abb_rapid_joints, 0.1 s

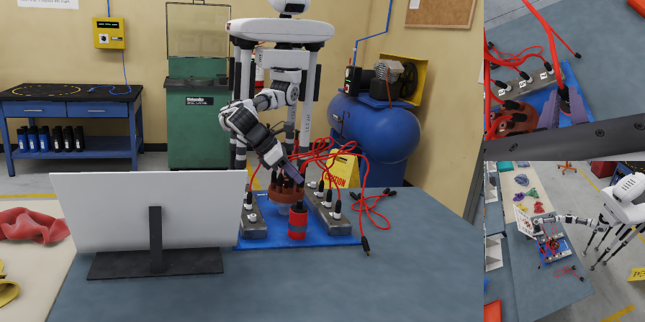R joints 48 81 -67 54 113 -91 -73, 885 -106 202, 12 71 -69, 99 -17 0, 16. Torso joints 672. Base. Camera 1870 -416 605, -93 14 -33, 14 99 4
MoveAbsJ [47.9,80.9,-66.8,54.3,113.4,-90.8,-72.6], vmax, fine, tool0;
g_MoveTo 15.7;
Set_torso [672.3];
Set_base [0.0,0.0,0.0];

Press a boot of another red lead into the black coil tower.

MoveAbsJ [48.1,78.7,-66.4,54.0,113.1,-90.2,-74.2], vmax, fine, tool0;
g_MoveTo 8.3;
Set_base [-0.1,-0.1,0.0];
